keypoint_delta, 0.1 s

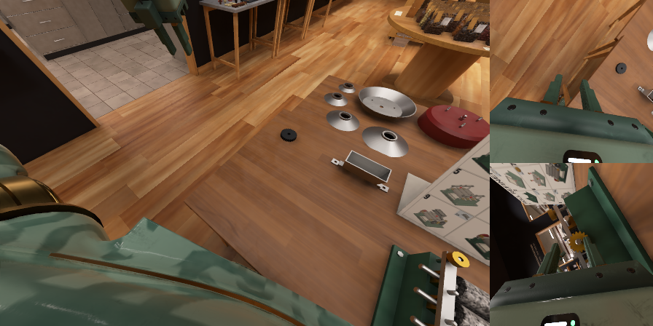R 534 395 -185, -30 14 95, -18 96 -20, 46. L -166 171 478, 13 94 32, 97 -6 -23, 35. Base. Camera 1319, 0 82 58, 100 0 0

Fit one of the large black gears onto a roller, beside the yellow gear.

R505459501498500499498501499 L500500500 B500500500
